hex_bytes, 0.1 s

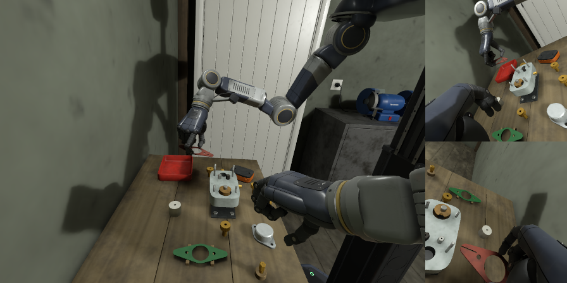R -37 297 603, 0 100 0, -39 0 -92, 28, tips 16 18 107, 16 76 108, 6 45 65, -10 42 57, -22 41 52. L 126 259 277, -17 95 27, 50 31 -81, 55, tips 15 -12 124, 24 -82 125, 6 -82 126, -10 -40 66, -21 -39 60. Base. Camera 430, 2 39 92, 100 -6 0

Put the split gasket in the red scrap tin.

6D67818077FB7FB8E2DED8008008008008008008008008008008008008008008008008008008008008006CB800800800800800800800800800800800800800800800800800800
